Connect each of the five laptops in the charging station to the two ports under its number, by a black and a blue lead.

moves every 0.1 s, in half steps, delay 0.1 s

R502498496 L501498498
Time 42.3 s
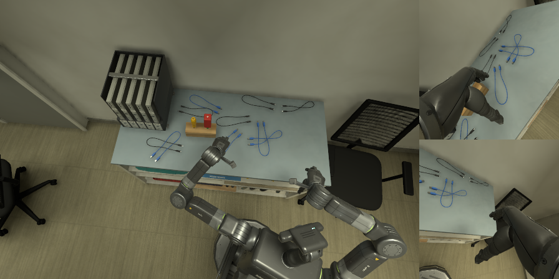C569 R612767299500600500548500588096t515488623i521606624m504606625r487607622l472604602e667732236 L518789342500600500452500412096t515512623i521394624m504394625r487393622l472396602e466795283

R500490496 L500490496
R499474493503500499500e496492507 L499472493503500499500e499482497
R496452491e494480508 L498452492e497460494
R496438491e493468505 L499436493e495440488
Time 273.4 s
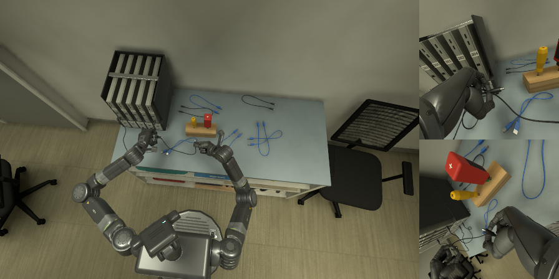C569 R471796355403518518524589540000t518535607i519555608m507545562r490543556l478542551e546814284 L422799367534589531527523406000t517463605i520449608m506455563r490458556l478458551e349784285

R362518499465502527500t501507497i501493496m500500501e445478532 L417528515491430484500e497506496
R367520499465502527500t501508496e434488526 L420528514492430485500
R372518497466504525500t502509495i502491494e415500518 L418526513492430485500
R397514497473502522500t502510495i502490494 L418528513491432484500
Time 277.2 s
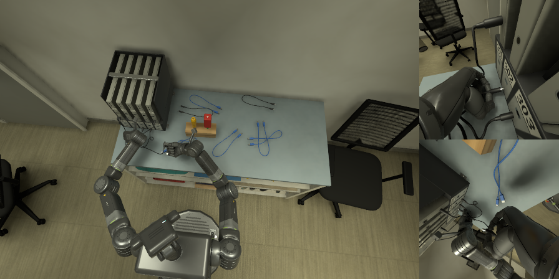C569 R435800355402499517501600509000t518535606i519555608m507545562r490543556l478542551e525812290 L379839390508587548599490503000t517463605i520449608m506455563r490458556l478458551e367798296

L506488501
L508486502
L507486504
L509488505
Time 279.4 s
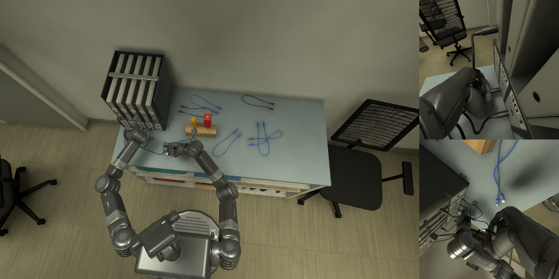C569 R435800355402499517501600509000t518535606i519555608m507545562r490543556l478542551e525812290 L380836391507587548599490504000t517463605i520448608m506455563r490458556l478458551e369797297

L512494520
L513492523
L514492521
hold
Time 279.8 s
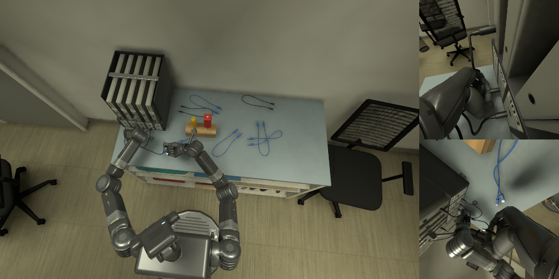C569 R435800355402499517501600509000t518535606i519555608m507545562r490543556l478542551e525812290 L380836392507588548599490504000t516462605i520448607m506455563r490458556l478458551e371797298

L508492511
L504492505
L501494498e490492497
L499494493
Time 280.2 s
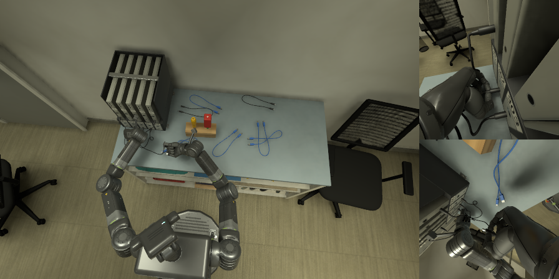C569 R435800355402499517501600509000t518535606i519555608m507545562r490543556l478542551e525812290 L380837392507587548599490503000t516462605i520447608m506455563r490458556l478458551e370797298

hold
hold
hold
R502488496512502502500 Lr500499500
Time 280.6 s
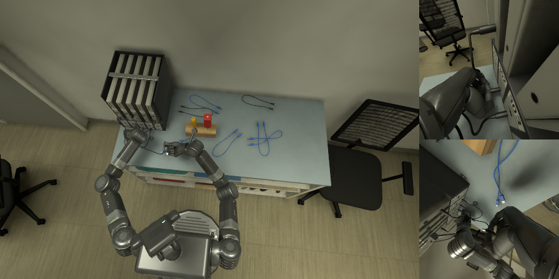C569 R435801355402499518501600509000t518535606i519555608m507545562r490543556l478542551e525812290 L380837391508587548599489503000t517462605i520448608m506455563r490458556l478458551e368796297

R502478496525506504500 Lt502496498i501506495m500500502r500500502l500501501
R502466496539512507500 Lt501506501i499493499m500501507r500502506l501502505
R502456496549516510500 Lt500512502i497484500m500501508r500502505l500501506
R502450496554516513500 Lt500512501i497482500m500500506r500501507l501502507
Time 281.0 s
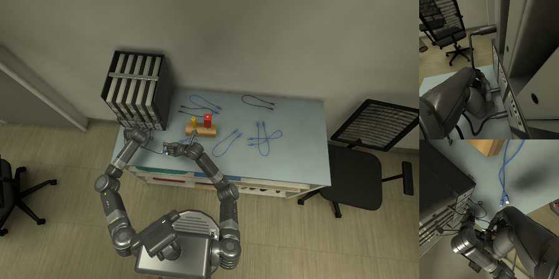C569 R435796355403493522499596526000t518535606i519555608m507545562r490543556l478542551e527816287 L380836391508587548599489503000t517465606i520445607m506456567r490459560l478460554e368796297

R502450496554516513500 Lt499510501m500500506
R502458496546512511500i502493496m500500501 Lt500504500i499495500m500500504r500500504
R502468496535510507500 Ll500500501
R502482496520506506500t501506497i502492495 Li500501500
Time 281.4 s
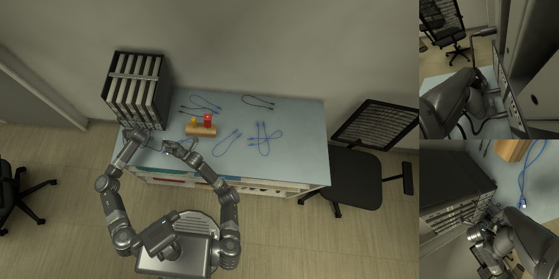C569 R435787355406478526496582557000t518535606i519555608m507545562r490543556l478542551e527822283 L380836391508587548599489503019t517476607i517429608m506457574r490460565l479461559e368796297

R502492496
L501498498
Rt501505498i499494496
Lm499500500
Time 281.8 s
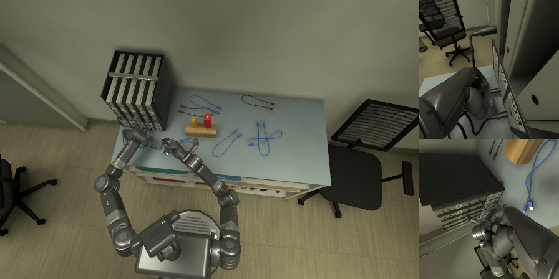C569 R435786355407474526496579561000t517535606i521554608m507545563r490543556l478542551e527823282 L380836391508587548599489503018t517476607i517430608m506457574r490460566l479461559e368796297

hold
L503498499
hold
hold
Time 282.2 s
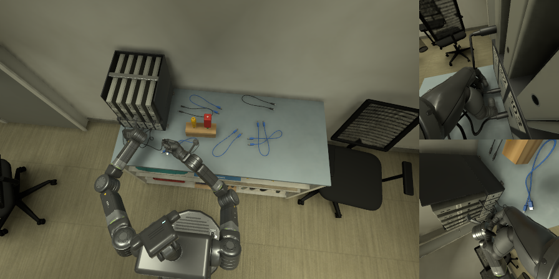C569 R435786355407474526496579561000t518534606i519555608m507545563r490543556l478542551e527823282 L380836391508587548599489503018t517476607i517430608m506457574r490460566l479461559e368796297

hold
Lm501500500
Lt499500500
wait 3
Lt500501500
hold
Lm500499501
hold
hold
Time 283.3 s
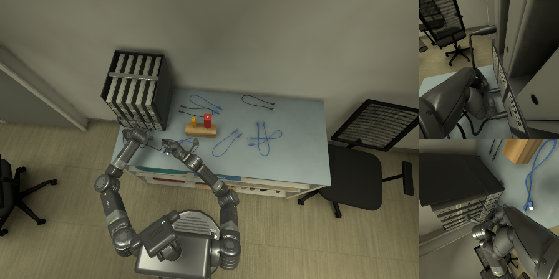C569 R435786355407474526496579561000t518534606i519555608m507545563r490543556l478542551e527823282 L380836391508587548599489503018t517476606i517430608m507456574r490460566l479461559e368796297

L503498499
Lm499500500
hold
hold
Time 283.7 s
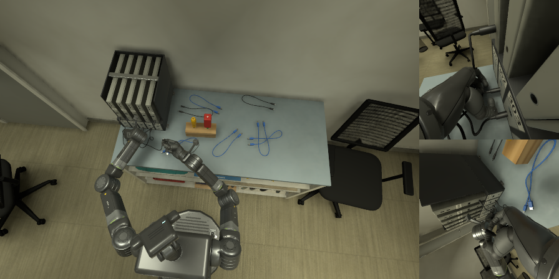C569 R435786355407474526496579561000t518534606i519555608m507545563r490543556l478542551e527823282 L380836391508587548599489503018t517476606i517430608m506456575r490460566l479461559e369796297

L501496498m500501500
L500492496
L499480488
L498464478
L497446460501506503500
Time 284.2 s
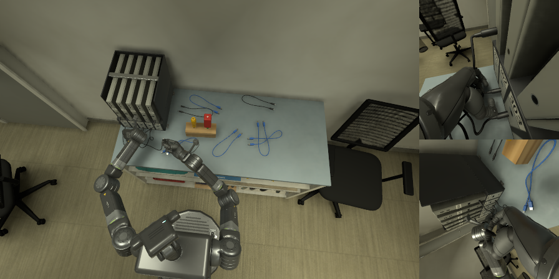C569 R435786355407474526495579561000t518534606i519555608m507545563r490543556l478542551e527823282 L380832389508587548599490503018t517477606i517430608m506457575r490460566l479461559e367795296

L494436443503516504500
L491434420503530506500
L492438405505542507500e402470416
L503436397506552497500
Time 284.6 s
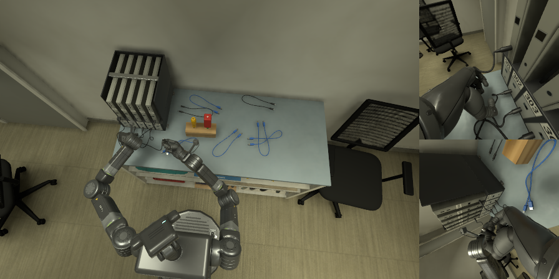C569 R435786355407474526495579561000t518534606i519555608m507545563r490543556l478542551e527823282 L378822377513586549599493486018t517477607i517430608m506457575r490460566l479461559e353792286

L519432406507554479500
L537434427505550457500
L550442449502542445500
L559448466500536436500
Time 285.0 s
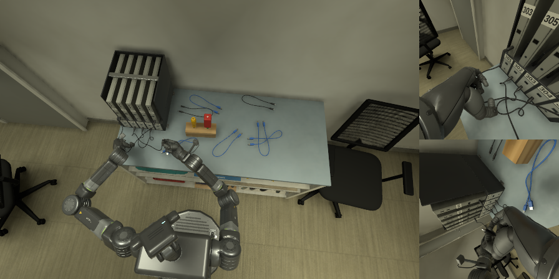C569 R435786355407474526495579561000t518534606i519555608m507545563r490543556l478542551e527823282 L386809361551575542583470453018t517477607i517430608m506457575r490460566l479461559e338784268

L562450474499532434500
L561450478499532434500
L563450479500532432500
L563452479500530432500
